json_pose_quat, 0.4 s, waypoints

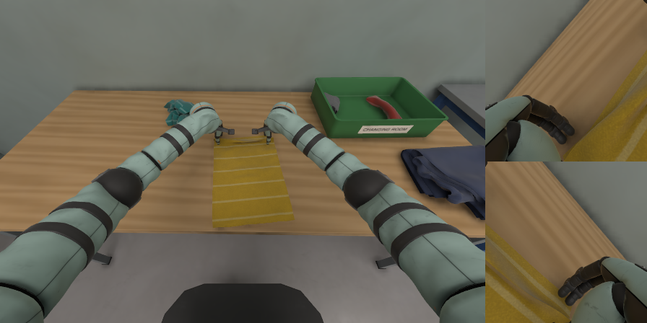R 686 -100 20, 0 0 -100, 100 3 0, 34, tips 13 16 105, 18 63 105, 4 62 105. L 686 94 19, 0 0 -100, -100 4 0, 34, tips 12 -16 104, 18 -62 105, 3 -63 105. Base. Head 0 43. Camera 154 0 541, 62 0 -79, 0 -100 0
{"right": {"position": [0.686, -0.100, 0.020], "rotation": [0.001, 0.696, 0.718, 0.001], "gripper": 0.034, "thumb": [0.013, 0.016, 0.105], "index": [0.018, 0.063, 0.105], "middle": [0.004, 0.062, 0.105]}, "left": {"position": [0.686, 0.094, 0.019], "rotation": [0.000, 0.693, -0.721, 0.001], "gripper": 0.034, "thumb": [0.012, -0.016, 0.104], "index": [0.018, -0.062, 0.105], "middle": [0.003, -0.063, 0.105]}, "base": [0.000, 0.000, 0.000], "head": [-0.001, 0.752]}

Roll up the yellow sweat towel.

{"right": {"position": [0.686, -0.100, 0.022], "thumb": [0.013, 0.015, 0.105], "middle": [0.004, 0.063, 0.105]}, "left": {"position": [0.686, 0.094, 0.021], "gripper": 0.035, "thumb": [0.012, -0.015, 0.104], "index": [0.017, -0.063, 0.106], "middle": [0.004, -0.063, 0.105]}}
